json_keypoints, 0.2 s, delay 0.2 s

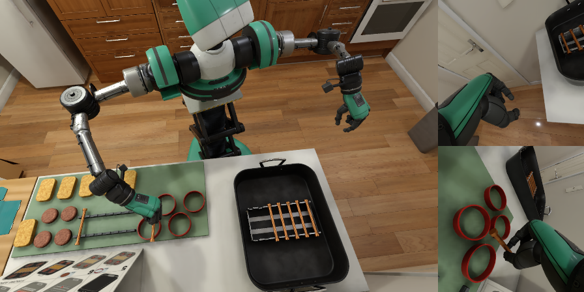R 503 -407 97, 43 -19 -88, 28 96 -7, 0, tips 15 36 124, 16 57 126, 6 44 65, -10 41 58, -22 41 52. L 466 350 202, 0 0 -100, -98 -18 0, 10, tips 15 -29 124, 15 -64 125, 7 -44 74, -10 -40 66, -21 -39 59. Base. Camera 731 -235 846, -48 17 -86, 37 93 -2
{"right": {"points": [451.3, -384.2, 203.2, 499.8, -416.9, 98.0, 505.4, -397.7, 96.5], "thumb": [15.1, 36.2, 124.3], "index": [15.9, 56.6, 126.1], "middle": [6.4, 44.4, 65.0], "ring": [-9.9, 41.3, 57.8], "little": [-21.9, 41.2, 52.0]}, "left": {"points": [466.3, 349.3, 322.4, 451.6, 347.0, 202.4, 481.3, 352.3, 202.4], "thumb": [14.9, -28.7, 123.8], "index": [15.1, -64.3, 125.1], "middle": [6.5, -43.5, 73.8], "ring": [-10.1, -40.2, 65.7], "little": [-21.3, -39.0, 59.3]}, "base": [0.0, 0.0, 0.000]}

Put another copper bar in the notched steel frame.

{"right": {"points": [488.8, -293.6, 215.7, 539.5, -318.3, 109.4, 545.0, -299.1, 109.4], "thumb": [16.0, 43.5, 122.2], "index": [16.8, 49.4, 123.5], "middle": [6.3, 44.2, 65.2], "ring": [-10.0, 41.5, 57.7], "little": [-21.3, 40.4, 52.5]}, "left": {"points": [466.4, 349.5, 322.3, 451.5, 347.1, 202.3, 481.5, 352.5, 202.4], "thumb": [14.8, -28.6, 123.8], "index": [15.5, -63.5, 125.1], "middle": [6.4, -43.2, 73.4], "ring": [-10.1, -40.4, 65.7], "little": [-21.0, -39.0, 59.3]}, "base": [0.1, 0.0, 0.000]}
